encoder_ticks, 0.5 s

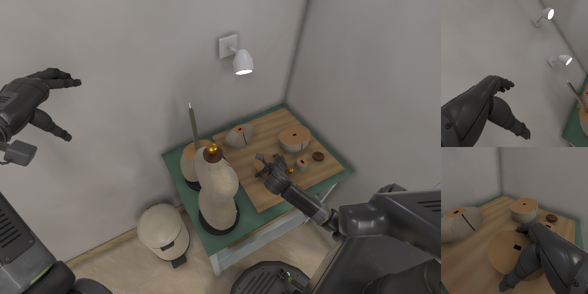R joints 0 13 -8 119 -34 -93 106, 419 -343 777, 53 -7 -84, -6 -100 5, 96, tips 12 -19 120, 23 102 123, 3 101 125, -15 98 121, -29 113 96. L joints 100 22 -30 50 87 -77 -29, 644 145 1316, 33 -47 -82, -47 67 -58, 96, tips 15 12 123, 21 -106 124, 4 -106 125, -13 -107 122, -28 -104 102. Torso joints 269. Base. Camera 164 170 1640, 44 -41 -80, -72 -70 -3
2053,2192,1954,3401,1661,986,3258,96,12,-19,120,23,102,123,3,101,125,-15,98,121,-29,113,96,3186,2300,1708,2621,3038,1167,1720,96,15,12,123,21,-106,124,4,-106,125,-13,-107,122,-28,-104,102,269,0,0,2048

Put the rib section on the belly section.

2061,2192,1956,3420,1660,964,3237,88,5,17,126,24,88,125,2,88,124,-15,83,122,-28,114,96,3186,2300,1708,2621,3038,1167,1720,96,15,12,123,21,-106,124,4,-106,125,-13,-107,122,-28,-104,102,269,0,0,2048
